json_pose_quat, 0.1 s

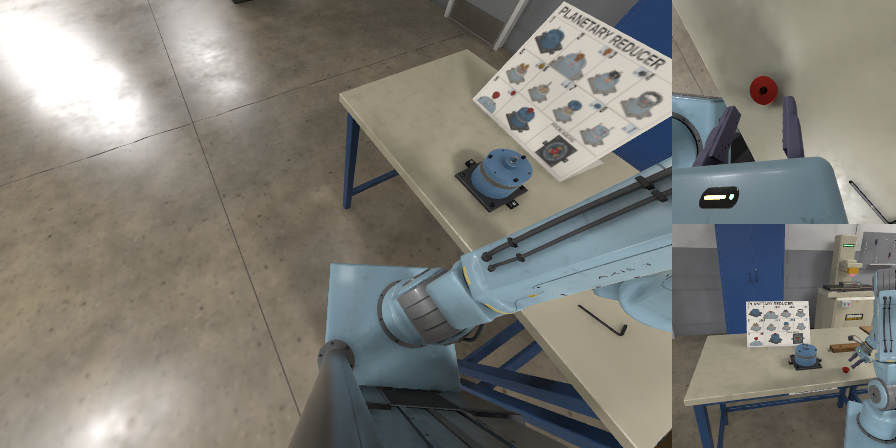R 196 -282 917, 60 17 -78, 27 -96 0, 52. Camera 1 188 1428, 43 3 -90, 6 -100 0
{"arm": {"position": [0.196, -0.282, 0.917], "rotation": [0.043, -0.935, -0.129, -0.327], "gripper": 0.052}}

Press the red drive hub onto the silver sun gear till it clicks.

{"arm": {"position": [0.204, -0.276, 0.910], "rotation": [0.043, -0.935, -0.129, -0.326]}}
